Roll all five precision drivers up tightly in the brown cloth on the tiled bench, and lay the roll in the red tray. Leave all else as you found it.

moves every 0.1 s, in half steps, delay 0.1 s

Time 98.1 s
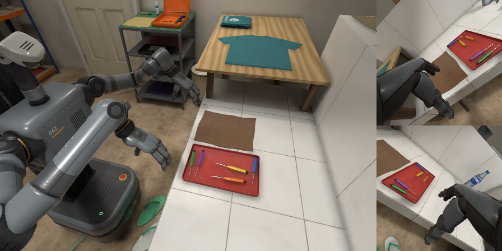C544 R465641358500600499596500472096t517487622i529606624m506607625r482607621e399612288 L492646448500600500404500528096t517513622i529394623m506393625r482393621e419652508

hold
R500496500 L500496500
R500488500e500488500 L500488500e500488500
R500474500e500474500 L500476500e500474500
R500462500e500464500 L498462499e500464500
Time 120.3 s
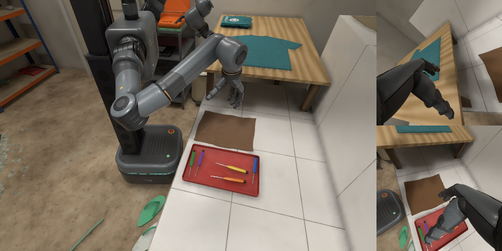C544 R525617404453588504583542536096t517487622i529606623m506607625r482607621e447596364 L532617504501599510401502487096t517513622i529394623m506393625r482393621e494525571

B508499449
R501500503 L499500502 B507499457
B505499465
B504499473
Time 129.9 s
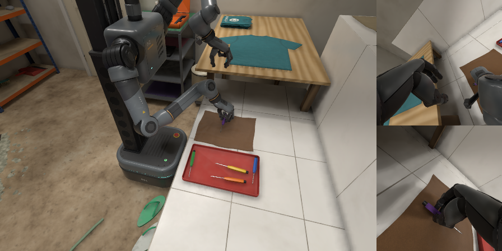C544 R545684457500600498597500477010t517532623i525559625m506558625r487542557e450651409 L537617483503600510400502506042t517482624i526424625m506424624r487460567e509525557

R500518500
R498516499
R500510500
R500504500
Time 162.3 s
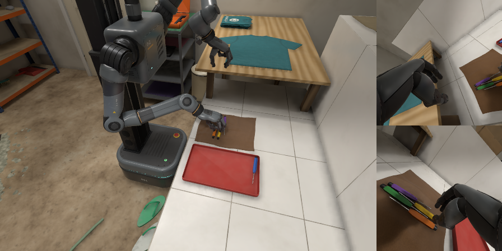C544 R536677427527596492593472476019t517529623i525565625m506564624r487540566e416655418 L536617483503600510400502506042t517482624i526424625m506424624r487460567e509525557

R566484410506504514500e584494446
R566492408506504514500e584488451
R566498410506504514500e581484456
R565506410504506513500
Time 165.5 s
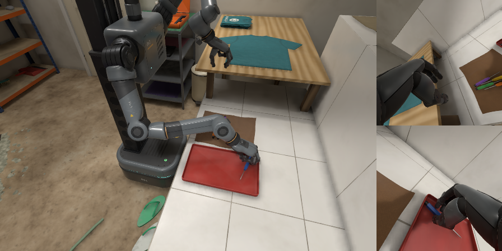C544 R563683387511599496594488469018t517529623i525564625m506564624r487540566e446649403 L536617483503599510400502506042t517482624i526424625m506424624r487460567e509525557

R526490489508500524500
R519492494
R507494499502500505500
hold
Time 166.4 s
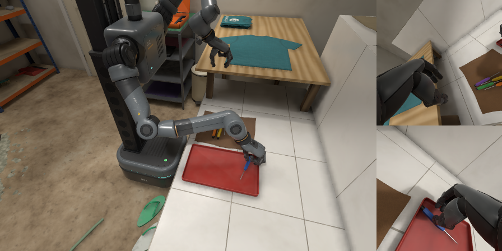C544 R566681386500600500593500464025t517526623i525567625m506567624r487540566e455645401 L537617483503599510400502506042t517482624i526424625m506424624r487460567e509525557

R487498503501526498500m500503500
R487504500500530500500
R489510499500522500500
R494516499500510500500
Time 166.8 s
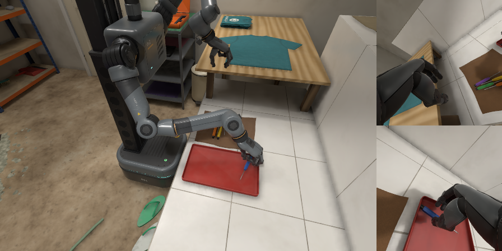C544 R564682386500600500586500449028t517525623i525569625m506569624r487540566e454648405 L537617483503600510400502506042t517482624i526424625m506424624r487460567e509525557

R498520499
R500520500
R501520503
R501520503
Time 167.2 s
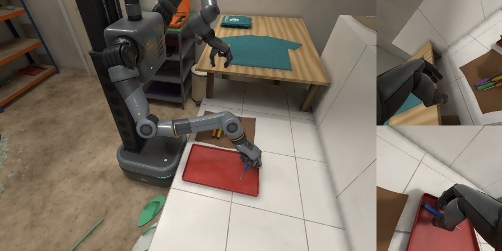C544 R564687386500600500586500448028t517524623i525568625m506569624r487540566e453648406 L536617483503600510400502506042t517482624i526424625m506424624r487460567e509525557

R500514500
Ri500501500
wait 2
Rt501501501i500501500
hold
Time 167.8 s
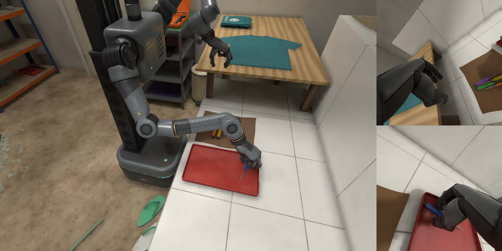C544 R564687386501600500586500448028t516524623i525569624m506569624r487540566e453648406 L536617483503600509400502506042t517482624i526424625m506424624r487460567e510525557

R500502500t501502500i500498500m500497500
R500504500t500506500i500496500m500495500
R500506500i500495500
Ri500495500m500495500
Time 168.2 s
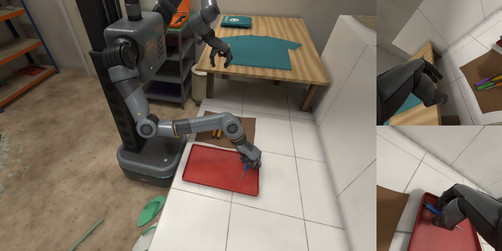C544 R564687386500600500586500448023t516526624i525566625m506565624r487540566e453648406 L536617483503600510400502506042t517482624i526424625m506424624r487460567e509525557

Rt500506500i500495500m500495500
Rt501506500i500495500m500495500
Rt501507499i500495500m500495500
Rt501508499i500495500m500495500
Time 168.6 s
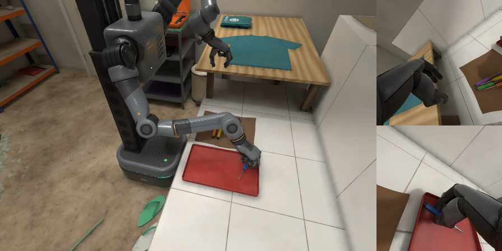C544 R564687386500600500586500448014t516530624i525560625m506560625r487540566e453648406 L536617483503600509400502506042t517482624i526424625m506424624r487460567e509525557

R500504500t501504499i500499500m500499500
R500484500t501510497i500497498m500498498r500500499
R498464504t502515496i500494498m500495497r500500497
R491454522497498496500t502518494i499491497m500492496
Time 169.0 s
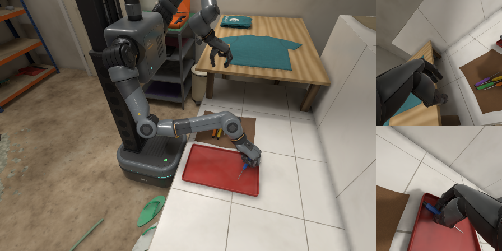C544 R563683387500600500586500448012t517532624i525560625m506559625r487540565e453648406 L537617483503599510400502506042t517482624i526424625m506424624r487460567e509525557

R482460545496496494500r500500497
R471472570497492492500r500500497
R462480591496490491500
R458484600495490488500r500500497
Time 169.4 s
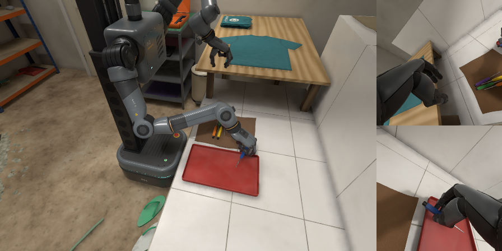C544 R558677400506600498588493453011t517532624i525560625m506559624r487540561e446652410 L537617483503599510400502506042t517482624i526424625m506424624r487460567e509525557

R459486602495490488500
R458490600495490488500r500501497
R459496601495490488500e449510525
R458504600494490490500
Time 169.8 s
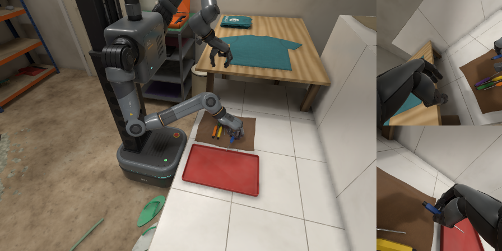C544 R549674422516598495590483459011t517532624i525560625m506559624r487541558e434655417 L537617483503600510400502506042t517482624i526424625m506424624r487460567e509525557

R458512600494488490500t501516495r500501498
R458518600495488488500
R458524600495490488500
R459526601495490488500
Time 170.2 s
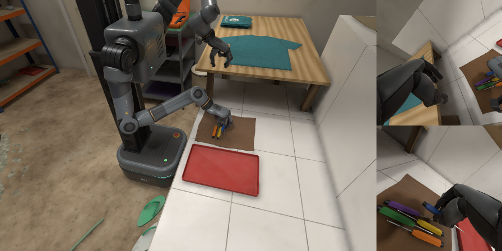C544 R539677443525596492591473467011t516532624i525560625m506559624r486542556e423656423 L536617483503599510400502506042t517482624i526424625m506424624r487460567e510525557

R460524594496490491500e468500519
R467520577497492492500e477498510
R476514555496494494500
R487508529
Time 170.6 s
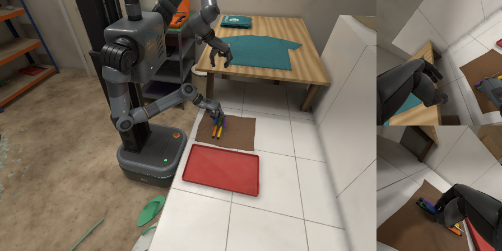C544 R532681460532594490590466474011t516532624i525560625m506559624r486542556e417656426 L537617483503600510400502506042t517482624i526424625m506424624r487460567e509525557

hold
hold
R501500498
hold
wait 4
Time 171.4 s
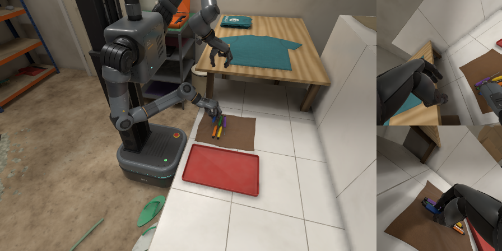C544 R532681461532594490590466474011t516532624i525560625m506559624r486542556e417656426 L536617483503600510400502506042t517482624i526424625m506424624r487460567e509525557

R501512498498496499500
R503524499498494499500
R500526500
R500520500
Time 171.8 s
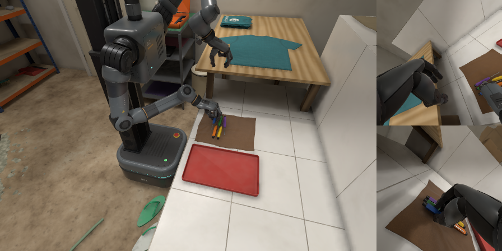C544 R532685461533594490591466477011t516532624i525560625m506559624r486542556e417656425 L537617483503599510400502506042t517482624i526424625m506424624r487460567e509525557

R500512500
Rt503517495r500501500
hold
hold
R503502499t502515495i499493497m500493497r500500501
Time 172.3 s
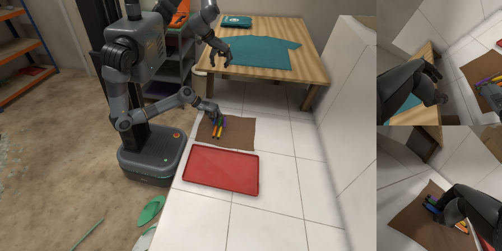C544 R532686461533594491591466477010t516533624i525560625m506559624r486543556e417656425 L536617483503600510400502506042t517482624i526424625m506424624r487460567e510525557

R503498499t502508498i500497499m500498499r500498504
R503498499t501500500i500502500m500503500r500497509
R500496500t501497500i500504500m500505500r500499507 L498504499
R495484502i500504500r500500506 L487530495
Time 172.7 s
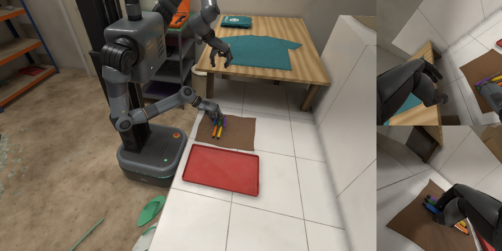C544 R533685460533594490591466477015t517531624i525562625m506562625r487540564e417656425 L536617483503600510400502506042t517482624i526424625m506424624r487460567e510525557

R490472502t500497500r500500503 L473560491
R486470497501498503500t500499500i500501500 L466578487
R480476487500494504500 L463586485
R471486469502490510500 L460588486
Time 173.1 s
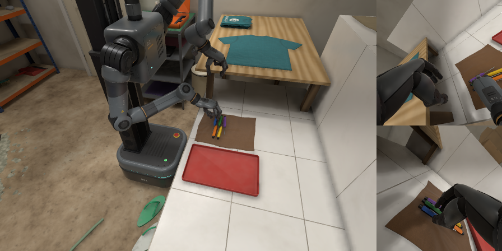C544 R530680460532594491592467478019t517529624i525565625m506564625r487540567e415655424 L530632480503599510400502506042t517482624i526424625m506424624r487460567e516528544

R463496454502486517500 L460590486e528534406
R459502448503482520500e472480441 L464588486502500501500e525542407
R457502444502482521500e474474433 L467590485e525554412
R458502442502482521500 L476592485e523564420
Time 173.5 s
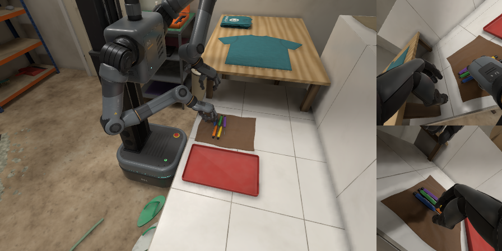C544 R521680449519598496597480489019t517529624i525565625m506564625r487540567e409651412 L522652477503599511400502506042t517482624i526424625m506424624r487460567e522537524

R459502445503482520500 L485594486
R459502445502482519500 L490596484
R459502448502484519500 L493592483
R467502458502486517500 L496580487
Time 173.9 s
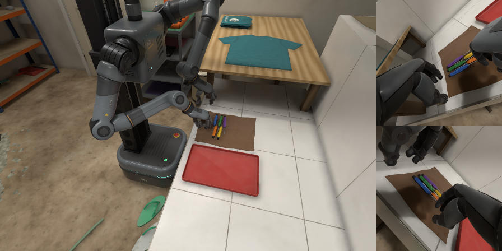C544 R511681437505600499600495502019t517529624i525565625m506564625r487540567e403643399 L520672473503599511400502507042t517482624i526424625m506424624r487460567e526554510

R479500471503490513500 L497558489
R488500485 L498532495
hold
hold
